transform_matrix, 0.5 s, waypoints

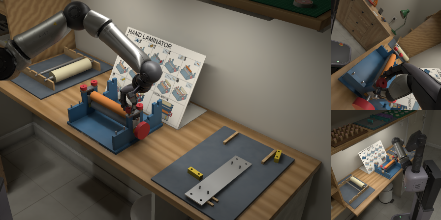R 78 -555 1009, 0 0 -100, 76 65 0, 20, tips 12 23 104, 20 55 106, 5 55 105, -8 36 47. Base. Camera -1134 -585 1779, 84 -7 -54, -6 -100 2
matrix: -0.650 0.760 -0.004 0.078 0.760 0.650 -0.003 -0.555 0.000 -0.005 -1.000 1.009; gripper: 0.020; thumb: 0.012 0.023 0.104; index: 0.020 0.055 0.106; middle: 0.005 0.055 0.105; ring: -0.008 0.036 0.047
base: 0.000 0.000 0.000

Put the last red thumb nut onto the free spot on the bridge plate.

matrix: -0.646 0.763 -0.004 0.077 0.763 0.646 -0.002 -0.555 0.001 -0.004 -1.000 1.004; gripper: 0.005; thumb: 0.013 0.031 0.102; index: 0.019 0.049 0.104; middle: 0.005 0.052 0.104
